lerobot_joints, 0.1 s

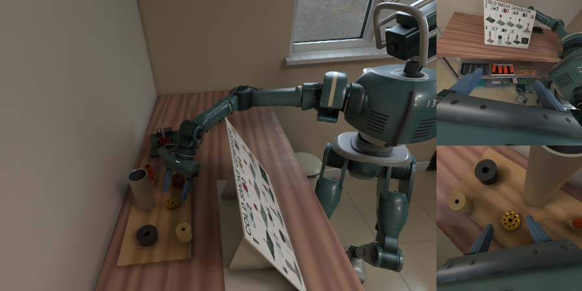R joints 59 83 -55 74 -98 61 5, 504 -635 54, 52 -14 -84, -25 -97 1, 69. L joints 71 68 -27 105 -46 88 -29, 381 234 315, 12 -84 -52, -99 -16 4, 110. Torso joints 318. Base. Camera 971 -263 644, -74 -33 -58, -37 93 -5
{"right_j1.pos": 58.8, "right_j2.pos": 82.6, "right_j3.pos": -54.6, "right_j4.pos": 74.0, "right_j5.pos": -98.1, "right_j6.pos": 60.8, "right_j7.pos": 4.9, "right_grip.pos": 63, "left_j1.pos": 70.8, "left_j2.pos": 68.3, "left_j3.pos": -27.1, "left_j4.pos": 105.0, "left_j5.pos": -46.2, "left_j6.pos": 87.7, "left_j7.pos": -28.6, "left_grip.pos": 100, "t1.pos": 318.4, "forward.pos": 0.0, "left.pos": 0.0, "turn_left.pos": 0.0}

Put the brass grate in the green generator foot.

{"right_j1.pos": 60.4, "right_j2.pos": 81.3, "right_j3.pos": -57.8, "right_j4.pos": 72.0, "right_j5.pos": -97.7, "right_j6.pos": 59.0, "right_j7.pos": 4.2, "right_grip.pos": 63, "left_j1.pos": 70.6, "left_j2.pos": 68.5, "left_j3.pos": -27.1, "left_j4.pos": 105.2, "left_j5.pos": -46.2, "left_j6.pos": 87.5, "left_j7.pos": -28.8, "left_grip.pos": 100, "t1.pos": 319.4, "forward.pos": -0.1, "left.pos": 0.1, "turn_left.pos": 0.0}
